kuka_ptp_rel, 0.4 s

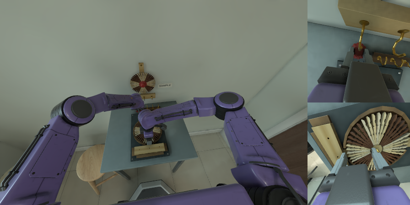R joints 92 21 69 105 -71 -83 18, 416 -15 837, 2 0 -100, 100 1 2, 76. L joints 103 -4 34 63 -64 -41 77, 666 42 824, 45 0 -89, 0 -100 0, 31. Torso joints 746. Base. Camera 129 -10 1462, 67 -9 -73, -13 -99 0

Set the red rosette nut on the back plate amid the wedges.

R: PTP_REL {A1 1.00, A2 0.78, A3 1.47, A4 0.86, A5 2.00, A6 -2.04, A7 0.65}
R: GRIP(76.7)
L: PTP_REL {A1 -0.48, A2 -0.17, A3 -0.15, A4 -0.41, A5 -0.18, A6 0.21, A7 0.00}
L: GRIP(21.1)
SET_torso({t1 3.8})
